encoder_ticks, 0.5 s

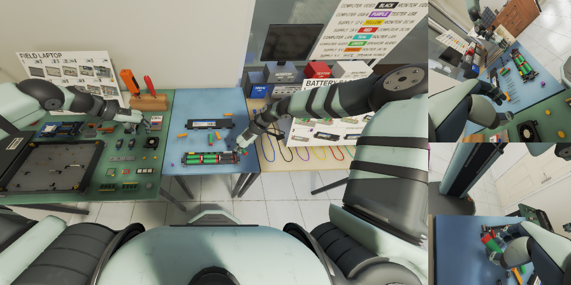R joints 123 24 25 103 6 -41 -129, 435 -126 53, 12 0 -99, -55 83 -7, 14, tips 12 27 104, 20 54 105, 5 53 105, -8 35 47. L joints 146 63 32 108 40 -37 -107, 448 276 165, 0 -1 -100, -34 94 0, 22, tips 13 -22 104, 20 -57 105, 5 -57 105, -8 -34 55. Torso joints 690. Base. Head 0 58. Camera 124 1 609, 53 0 -85, 0 -100 0
3452,2325,2336,3216,2112,1585,578,14,12,27,104,20,54,105,5,53,105,-8,35,47,3708,2765,2408,3272,2503,1632,832,22,13,-22,104,20,-57,105,5,-57,105,-8,-34,55,690,0,0,2048,2047,2709

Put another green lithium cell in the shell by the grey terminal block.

3503,2063,2320,3206,2116,1533,321,0,14,37,101,19,49,104,5,48,104,-8,35,47,3710,2766,2408,3274,2504,1633,832,22,12,-22,104,20,-57,105,5,-57,105,-8,-34,56,690,0,0,2048,2047,2709
